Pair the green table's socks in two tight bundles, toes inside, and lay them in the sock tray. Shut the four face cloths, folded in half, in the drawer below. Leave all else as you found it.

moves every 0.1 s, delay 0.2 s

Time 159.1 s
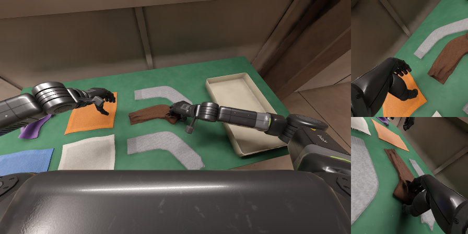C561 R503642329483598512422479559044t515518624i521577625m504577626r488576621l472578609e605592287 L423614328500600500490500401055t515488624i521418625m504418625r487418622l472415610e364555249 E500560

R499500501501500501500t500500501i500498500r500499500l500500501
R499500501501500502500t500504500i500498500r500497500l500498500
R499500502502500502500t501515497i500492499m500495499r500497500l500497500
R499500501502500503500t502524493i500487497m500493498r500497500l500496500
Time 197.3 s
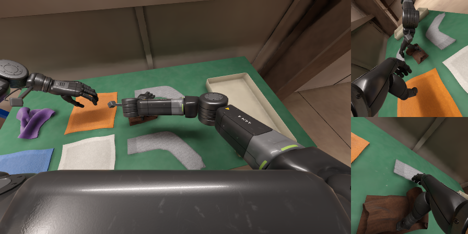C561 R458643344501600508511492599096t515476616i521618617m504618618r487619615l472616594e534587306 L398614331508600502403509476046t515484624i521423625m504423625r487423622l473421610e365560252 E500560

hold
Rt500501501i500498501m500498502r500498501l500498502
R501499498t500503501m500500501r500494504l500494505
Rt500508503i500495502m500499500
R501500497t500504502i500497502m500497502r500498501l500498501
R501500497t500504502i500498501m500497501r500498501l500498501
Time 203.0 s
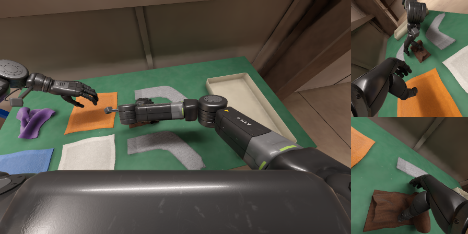C561 R457641336501600508511492599096t515490624i521605624m504605625r488605621l472603603e534589305 L398614331508600502403509476046t515484624i521423625m504423625r487423622l473421610e365560252 E500560

R503463500501496500500m500501500e504482510
R507467500499490500500
R516472500498485500500
R525475501497482499500i500504498 L502499499
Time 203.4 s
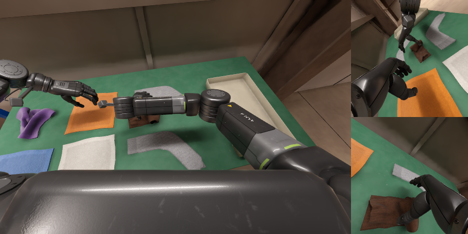C561 R457629337501600509508491599096t515485621i521605624m504609624r487609620l472607601e534585308 L398614331509600502403509476046t515484624i521423625m504423625r487423622l473421610e365560252 E500560

R533477501497481499500
R539479500496481499500
R542482500496482500500e556487507
R543485500497482500500
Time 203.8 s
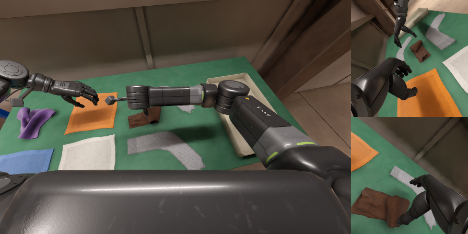C561 R466620337500600505485495599096t515485621i521605624m504609624r487609620l472607600e548580313 L398614331508600502403509476046t515484624i521423625m504423625r487423622l473421610e365560252 E500560

R542487499497482500500
R541490498498483500500
R539492498499484500500
R539493497499485500500
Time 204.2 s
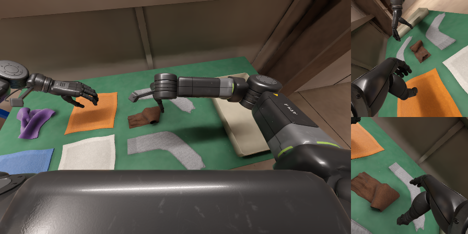C561 R482614337499600501462499592096t515485621i521605624m504609624r487609620l472607600e569575314 L398614331508600502403509476046t515484624i521423625m504423625r487423622l473421610e365560252 E500560

R540494496499485500500e547488486
R540494495500485500500
R541495495500485500500
R541494494500485500500
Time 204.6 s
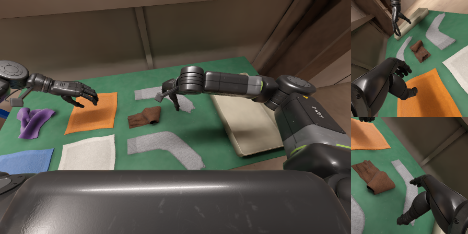C561 R497612335499600501444499583096t515485621i521605624m504609624r487609620l472607600e588572310 L398614331509600502403509476046t515484624i521423625m504423625r487423622l473421610e365560252 E500560

R543495494499486500500
R543495492499486500500
R544496492500486500500
R544496492500485500500
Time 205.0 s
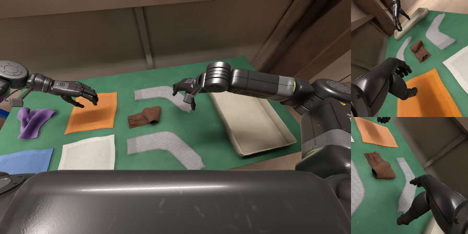C561 R512610333500600500429499570096t515485621i521605624m504609624r488609620l472607600e605568301 L398614331509600502403509476046t515484624i521423625m504423625r487423622l473421610e365560252 E500560

R545497491500485500500
R546498491500485500500
R542499492500487500500
R533499494499490500500
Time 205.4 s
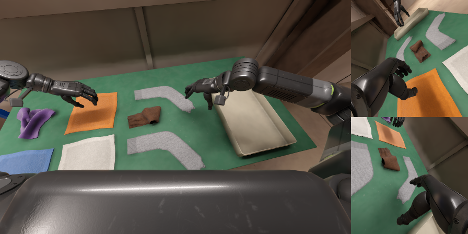C561 R528609330499600501416499555096t515485621i521605624m504609624r488609620l472607600e620564288 L398614331508600502403509476046t515484624i521423625m504423625r487423622l473421610e364560252 E500560

R520499496499494500500
R509500498
hold
R501500500
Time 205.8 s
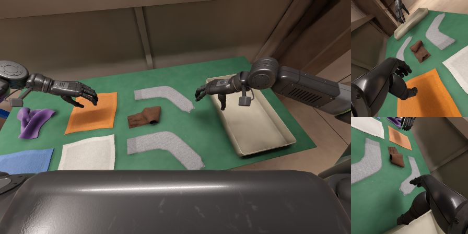C561 R539609328499600500411499545096t515485621i521605624m504609624r487609620l472607600e627561277 L397614331508600502403509476046t515484624i521423625m504423625r487423622l473421610e364560252 E500560

R501500500500500500500
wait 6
R501500500 L508499500500501501500t500503500i500497500m500497500r500496500l500496500
L516499501
L527499501500501501500
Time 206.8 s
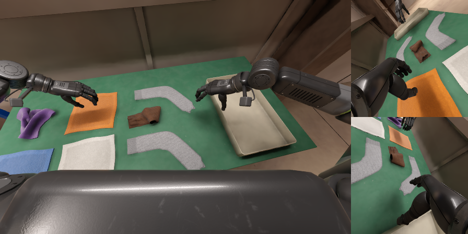C561 R540609328499600500410499545096t515485621i521605624m504609624r487609620l472607600e628561276 L398614331508600502403509476046t515484624i521423625m504423625r487422622l473420610e364560252 E500560

L534500502500501502500m500499500e502504508
Re500496501 L539500502499502502500e503506511
L539500502499502502500
L538500501500502501500
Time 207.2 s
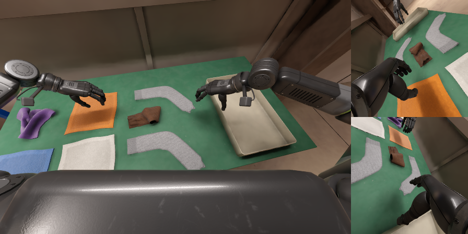C561 R540609328499600500410499545096t515485621i521605624m504609624r487609620l472607600e628561276 L408614331506600502403506478051t515487624i521420625m504420625r487419622l473417610e365561253 E500560

L538502501500502501500
L538502501500502502500
L538502501500502502500
L538502501500502502500
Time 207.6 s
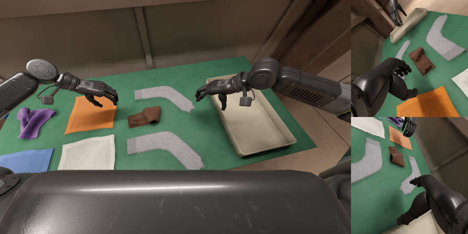C561 R540609328499600500410499545096t515485621i521605624m504609624r487609620l472607600e628559277 L422615332504600501402504480052t515487624i521420625m504420625r487419622l473417610e366565258 E500560

L537502501500502501500
L537503501499502501500
L536504501499502502500
L537504501500502503500
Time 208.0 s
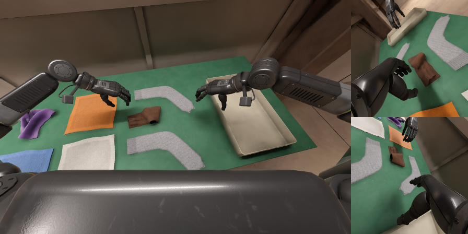C561 R540609328499600500410499545096t515485621i521605624m504609624r487609620l472607600e627559276 L436616332502600500401502483052t515487624i521420625m504420625r487419622l473417610e370570265 E500560

L538504501500502503500
L540505500500503505500
L543506500499504507500
L545509500499504508500e528511535
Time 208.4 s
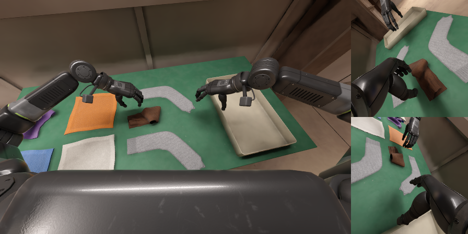C561 R540609328499600500410499545096t515485621i521605624m504609624r487609620l472607600e627559276 L450618333498600499401498485052t515487624i521420625m504420625r487419622l473417610e375576274 E500560

L544511501499504508500
L539513500500504508500
L534515500500504507500
R499499499 L523518499500503507500
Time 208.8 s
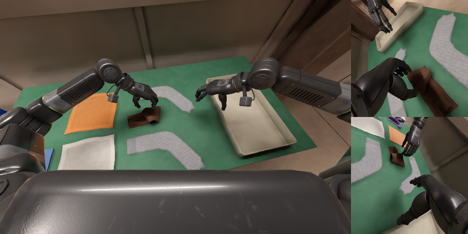C561 R539609328499600500410499545096t515485621i521605624m504609624r487609620l472607600e627559276 L466622333487599498401487491052t515487624i521420625m504420625r487419622l473417610e386581286 E500560

L515521499500503506500
L507528499500502505500
L503533499500501504500
L500531499
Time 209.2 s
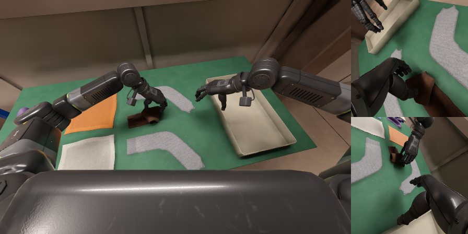C561 R539609328499600500410499545096t515485621i521605624m504609624r487609620l472607600e627559276 L474629333478598499403478495052t515487624i521420625m504420625r487419622l473417610e395584294 E500560

L499522499
L498512499
hold
hold
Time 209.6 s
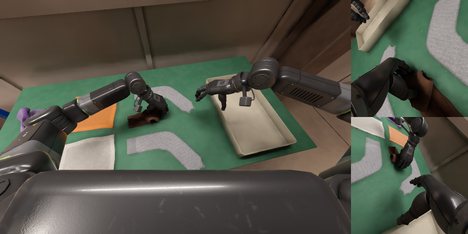C561 R539609328499600500410499545096t515485621i521605624m504609624r487609620l472607600e627559276 L474640333475597499403475496052t515487624i521420625m504420625r487419622l473417610e398589293 E500560

hold
hold
hold
L499500500t499500501
L498500500
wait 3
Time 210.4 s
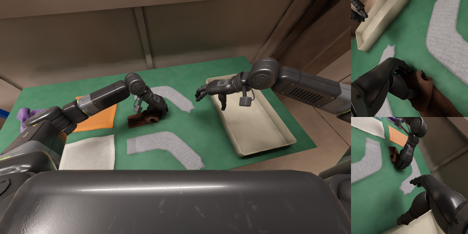C561 R539609328499600500410499545096t515485621i521605624m504609624r487609620l472607600e627559276 L474641333475597499403475496052t515487625i521420625m504420625r487419622l473417610e398589293 E500560

Lt500500499
hold
hold
L499500499
hold
hold
L499500499
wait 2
L500501499
hold
Lt500500501
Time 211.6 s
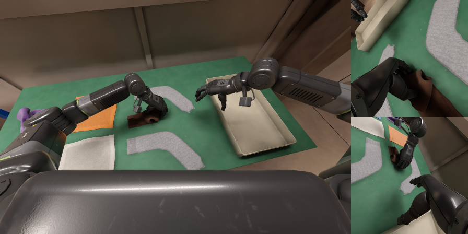C561 R539609328499600500410499545096t515485621i521606624m504609624r487609620l472607600e627559276 L473641333475597499403475496052t515487624i521420625m504420625r487419622l473417610e398589293 E500560

L499499500
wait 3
L499500499r500503500l500502499
L498500499t500495499i500503500m500502500r500507500l500507499
L497501499500500501500t500497499m500503500r500503500l500501500
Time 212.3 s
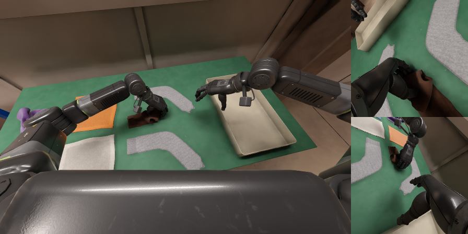C561 R539609328499600500410499545096t515485621i521606624m504609624r487609620l472607600e627559277 L473641333475597499403475496052t515487625i521420625m504420625r487419622l473417610e398589293 E500560

L497500499t500495499i500504500r500504500l500503500
L497500499500500502500t501485498i500508499m500505499r500504500l500504500
L497500500500500502500t502475495i500513498m500507499l500506500
L498500500500500503500t502472492i500515497m500509498r500504500l500505500
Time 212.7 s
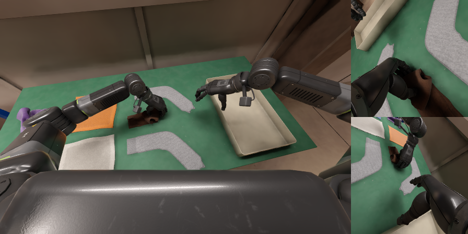C561 R539609328499600500410499545096t515485621i521606624m504609624r487609620l472607600e627559277 L473641333474597499403474496044t515482624i521424625m504423625r487425622l473422609e398589293 E500560

L498500499500500503500t502480494i500512497m500509498r500506500l500506500
L498500499500500503500t501493498i500506499m500506499r500507500l500506500
L497501499499500504500t500500501i500503500m500503500r500506500l500506500
L497501499499500504500t500502502m500502501r500505500
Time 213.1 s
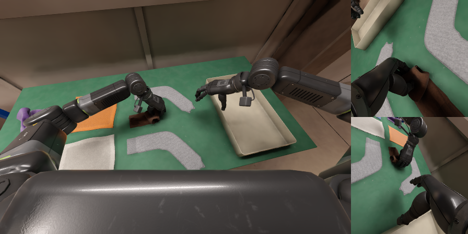C561 R539609328499600500410499545096t515485621i521606624m504609624r487609620l472607600e627559277 L472641333471596499405471496012t516461620i521436623m504432623r487431622l473429609e398588293 E500560

L497500499500500505500t499503502i500502500l500503500
L497500499500500505500r500503500l500503500
L497500499500500505500m500502500l500503500
L497501499499500505500t500497500i500503500m500502500r500502500
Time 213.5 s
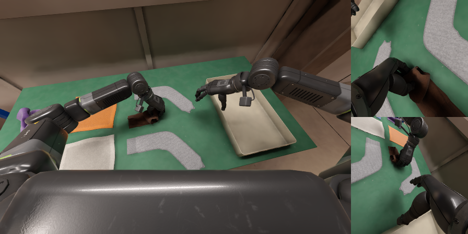C561 R539609328499600500410499545096t515485621i521606624m504609624r487609620l472607600e627559277 L471641333465594498406465496015t516465622i521436624m504434624r487437622l472435609e399588295 E500560

L497500499500500506500t500493498i500505499m500503499
L497500499500500506500t501489496i499508498m500504499r500502500l500501500
L498500500500500506500t501486495i499509498m500505499l500502500
L498501499499500506500t502482493i499511497m501506499
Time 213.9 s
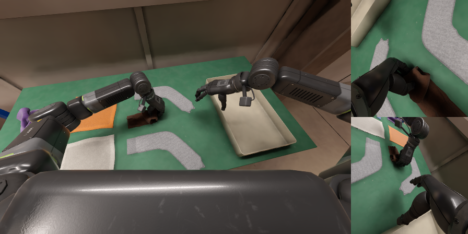C561 R539609328499600500410499545096t515485621i521607624m504609624r487609620l472607600e627559276 L470641333458591498409458496012t516464622i521438624m504436624r487439622l472437609e401587296 E500560

L499500499t503475489i500515495m501508498r500502500
Lt503474488i500516494m501508497l500501500
Li500517494m500508497r500503500l500502500
Lt503474487m500508497l500502500
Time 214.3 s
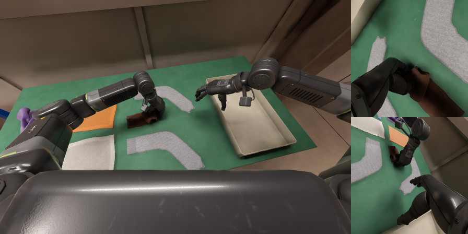C561 R539609328499600500410499545096t515485621i521607624m504609624r487609620l472607600e627559276 L469641333453588497412453496007t516461622i521439624m504440624r487441622l472439609e403587298 E500560

Lt503473487i499518494m500508497r500503499l500502500
Lm500508497l500502500
Lt502472486i498518493m500508497
Li498519493m500509497r500502500l500502500
Lt503471486
Lr500502500
Lt502470485i497519492m501509496r501503500l500501500
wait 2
Lm500509496
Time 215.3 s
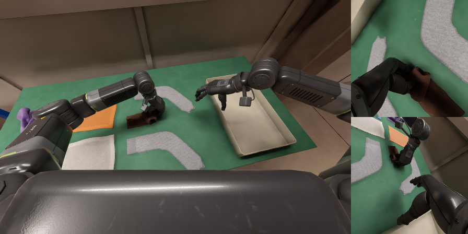C561 R539609328499600500410499545096t515485621i521607624m504609624r487609620l472607600e627559276 L469641333453588497412453496006t517462623i522441625m504442625r487445622l472444609e403587299 E500560

L499499499
L498497499500499498500
L497494499501499496500i498520492l501501500
L496490499502498492500t503469485
L495486499502498489500
L493485499502497487500m501509497
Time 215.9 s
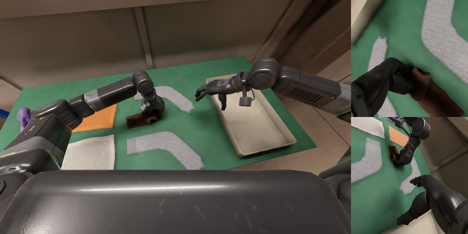C561 R539609328499600500410499545096t515485621i521607624m504609624r487609620l472607600e627559276 L469640333454589497411454496005t516462623i521440625m503442624r488446622l472445609e402587298 E500560

L493487498501497487500r500502499
L493489497501497487500i500522492m501510496l500501500
L493489498502497487500t503469485
L492490497502497487500i500522491r500502500
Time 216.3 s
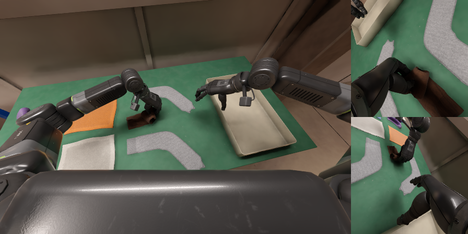C561 R539609328499600500410499545096t515485621i521607624m504609624r487609620l472607600e627559276 L468636332469595498405468492005t516461623i520440626m503442625r488446622l473446609e395586293 E500560

L491492497502497487500m501511495l500501500
L490493497501497487500t503468484i498523491r500503500
L490494497501497487500
L490495497502497487500
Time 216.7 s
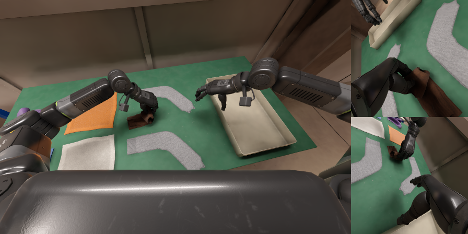C561 R539609328499600500410499545096t515485621i521607624m504609624r487609620l472607600e627559276 L466632332485599499402485488005t517461624i523440626m503442625r487447622l473447609e387585285 E500560

L491497497502497487500i499524490r500502499l500501500
L490498497502497487500
L490498497502497487500m502512495
L489499496502497488500t502467483i492521491
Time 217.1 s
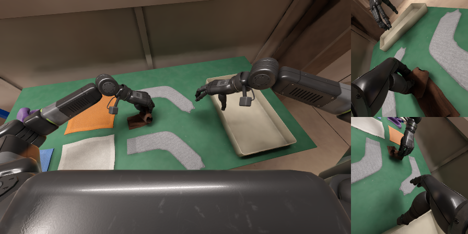C561 R539609328499600500410499545096t515485621i521607624m504609624r487609620l472607600e627559277 L463631331502600501401502484004t516461623i523440627m503442625r487448623l473447609e381584277 E500560

L490499496503497488500
L489499496503497487500
L489500496503498487500i493522490
L488500496502498487500t502467483
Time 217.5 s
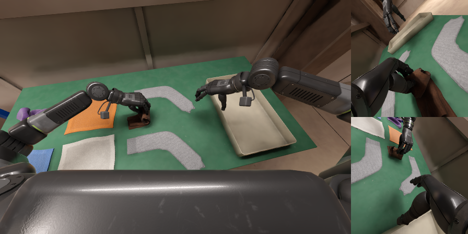C561 R539609328499600500410499545096t515485621i521607624m504609624r487609620l472607600e627559277 L459630330518598504404519480004t518461624i527441627m505442626r487449622l473448609e376584268 E500560

L488500496502497487500
L488500496503497488500
L488502496503497488500m500513494
L488503496503497488500
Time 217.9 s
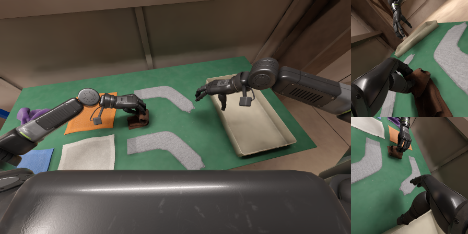C561 R539609328499600500410499545096t515485621i521607624m504609624r487609620l472607600e627559277 L456630329535593508409536478004t518461624i526441627m505442626r487449622l473448609e373583260 E500560

L488505496503497487500l500501500
L488506495504497487500r500502500
L488508495504497488500e503511482
L487510495504497488500
